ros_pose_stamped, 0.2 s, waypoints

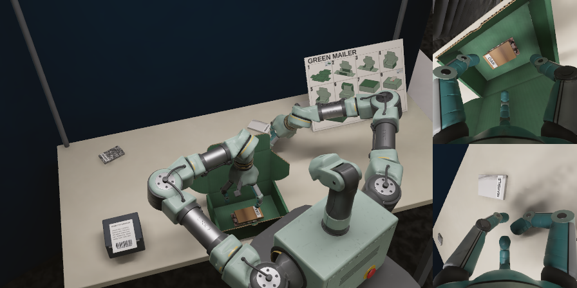R 609 -358 52, 61 -4 -79, -79 5 -61, 9, tips 0 0 146, 16 9 108, -16 9 108. L 399 -23 129, 0 0 -100, 38 92 0, 97, tips 0 56 147, 49 -28 146, -49 -28 146. Base. Camera -395 655 1409, 57 -42 -70, -62 -78 -4
right_pose: {position: {x: 0.6093, y: -0.3578, z: 0.0519}, orientation: {x: -0.646, y: 0.692, z: -0.236, w: 0.221}}
right_gripper: {position: 0.0090}
right_thumb: {thumb_x: 0.0000, thumb_y: 0.0001, thumb_z: 0.1462}
right_index: {index_x: 0.0164, index_y: 0.0094, index_z: 0.1080}
right_middle: {middle_x: -0.0162, middle_y: 0.0092, middle_z: 0.1079}
left_pose: {position: {x: 0.3993, y: -0.0229, z: 0.1294}, orientation: {x: 0.196, y: 0.981, z: 0.001, w: 0.001}}
left_gripper: {position: 0.0966}
left_thumb: {thumb_x: 0.0000, thumb_y: 0.0561, thumb_z: 0.1467}
left_index: {index_x: 0.0488, index_y: -0.0285, index_z: 0.1464}
left_middle: {middle_x: -0.0488, middle_y: -0.0281, middle_z: 0.1465}
base: {forward: 0.0000, left: 0.0000, turn_left: 0.000}

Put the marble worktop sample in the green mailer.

right_pose: {position: {x: 0.6775, y: -0.3594, z: 0.0500}, orientation: {x: -0.645, y: 0.691, z: -0.237, w: 0.222}}
right_gripper: {position: 0.0093}
right_thumb: {thumb_x: 0.0000, thumb_y: -0.0001, thumb_z: 0.1463}
right_index: {index_x: 0.0164, index_y: 0.0095, index_z: 0.1080}
right_middle: {middle_x: -0.0162, middle_y: 0.0093, middle_z: 0.1079}
left_pose: {position: {x: 0.3993, y: -0.0228, z: 0.1292}, orientation: {x: 0.196, y: 0.981, z: 0.000, w: 0.001}}
left_gripper: {position: 0.0967}
left_thumb: {thumb_x: 0.0000, thumb_y: 0.0558, thumb_z: 0.1468}
left_index: {index_x: 0.0488, index_y: -0.0286, index_z: 0.1463}
left_middle: {middle_x: -0.0490, middle_y: -0.0281, middle_z: 0.1470}
